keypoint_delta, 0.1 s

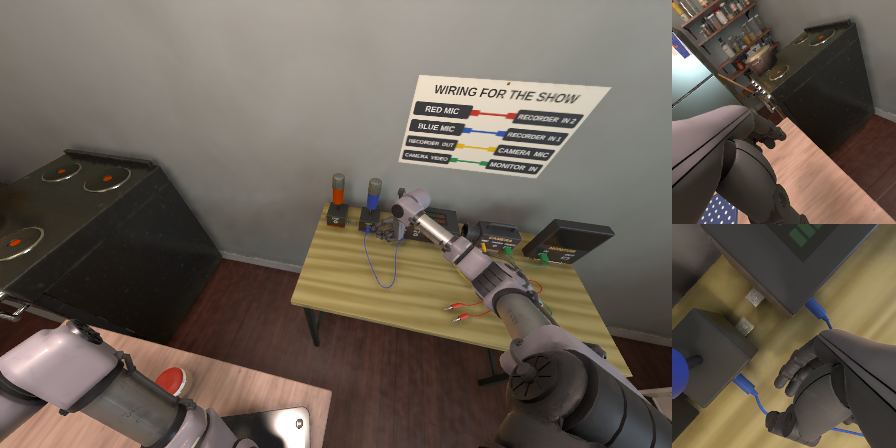R 164 695 570, -80 59 12, 59 81 -1, 26, tips 15 27 124, 22 68 126, 5 67 125, -11 41 63, -27 38 58. L -447 469 73, -3 100 9, 92 7 -40, 96, tips 15 12 123, 26 -105 124, 5 -106 125, -16 -106 122, -40 -102 103. Base. Head -46 49. Camera 780, 0 75 66, 100 0 0

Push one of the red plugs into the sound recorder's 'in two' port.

R497497497506513477504503489t500500500i500500500m500500500r500500503l500500501 L500500500500500500500500500t500500500 B500500500
